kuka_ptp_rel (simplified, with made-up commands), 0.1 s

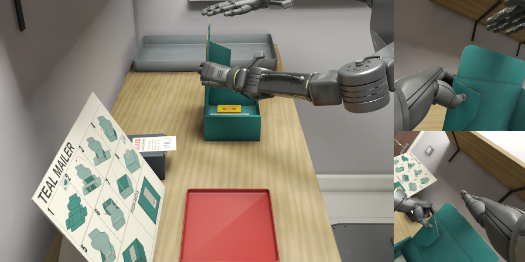R joints 106 29 -94 114 41 -64 80, 555 28 303, 44 18 -88, 82 32 47, 24, tips 47 88 61, 22 121 81, 4 128 86, -15 122 82, -34 102 73. L joints 82 51 -99 102 144 16 -5, 617 83 200, 30 -85 -43, -91 -12 -39, 1, tips 13 -33 103, 20 -49 105, 6 -45 104, -9 -36 47, -19 -35 43. Torso joints 680. Camera 570 1424 719, 5 -88 -46, -100 -5 -3

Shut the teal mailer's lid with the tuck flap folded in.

R: PTP_REL {A1 -1.37, A2 -0.10, A3 -0.45, A4 -0.42, A5 -1.70, A6 0.50, A7 0.37}
R: GRIP(25.0)
L: PTP_REL {A1 0.01, A2 0.02, A3 -0.02, A4 0.05, A5 0.01, A6 0.03, A7 -0.02}
L: GRIP(0.0)
